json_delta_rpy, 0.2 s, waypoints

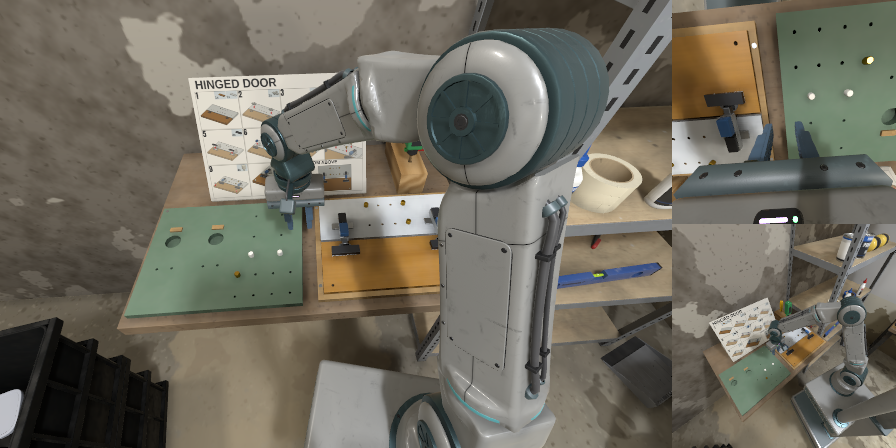R 415 308 69, 0 0 -100, -23 97 0, 30. Base. Camera -1 162 586, 63 10 -77, 16 -99 0

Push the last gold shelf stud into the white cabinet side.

{"arm": {"position": {"x": -41.1, "y": 43.3, "z": -0.1}, "rotation": {"roll": 0.1, "pitch": 0.2, "yaw": 0.0}}}
